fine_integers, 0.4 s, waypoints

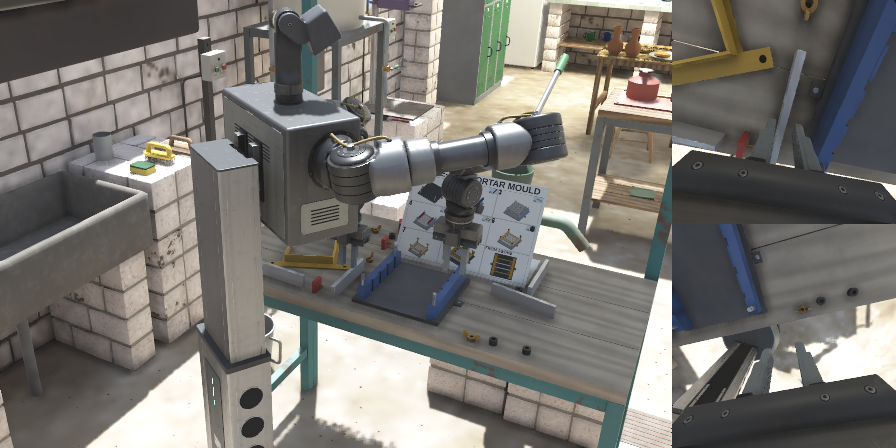R 401 -200 1072, 0 0 -100, 53 -85 0, 32. L 311 163 934, 0 0 -100, 54 -84 0, 24. Base. Camera -626 -1402 1933, 45 78 -43, 87 -49 1
40123,-20036,107216,-30165,-8735,-58,3188,31060,16281,93410,-30136,-8793,40,2387,0,0,0

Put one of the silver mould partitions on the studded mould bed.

40113,-20028,107224,-30171,-8735,-77,3188,31161,16252,88427,-30128,-8801,47,2387,0,0,-3
